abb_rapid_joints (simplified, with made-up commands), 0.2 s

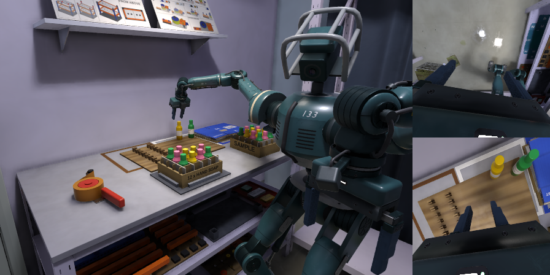R joints 30 116 -46 76 -83 70 -125, 256 -762 191, 5 -36 -93, -99 -13 0, 42. L joints -24 122 28 95 119 -88 19, 426 406 239, 0 0 -100, 0 -100 0, 110. Torso joints 325. Base. Camera 774 610 512, -44 -85 -29, -89 46 0
T_ROB_R: MoveAbsJ [30.0,115.6,-46.0,76.0,-82.8,70.3,-124.8], v10, fine, tool0;
T_ROB_R: g_MoveTo 41.8;
T_ROB_L: MoveAbsJ [-24.4,121.7,28.5,95.2,118.6,-87.8,19.2], v10, fine, tool0;
T_ROB_L: g_MoveTo 110.0;
Set_torso [325.3];
Set_base [0.0,0.0,0.0];

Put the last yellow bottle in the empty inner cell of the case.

T_ROB_R: MoveAbsJ [32.4,113.3,-50.4,66.6,-81.7,66.4,-136.6], v300, fine, tool0;
Set_base [0.0,0.1,0.0];
